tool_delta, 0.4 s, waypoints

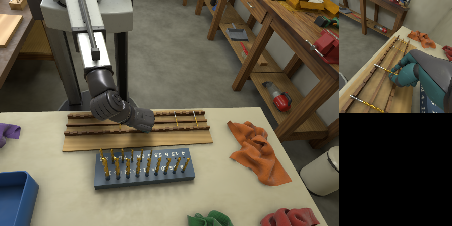R -11 627 472, -5 96 29, 99 0 16, 0, tips 20 42 121, 21 58 122, 6 29 74, -9 26 81, -17 28 71. Base. Camera 1468, 11 75 65, 99 -15 0

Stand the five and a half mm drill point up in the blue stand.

R504500489500500500500t501506498i500496499m500500500r500500500l500500500 B500500500
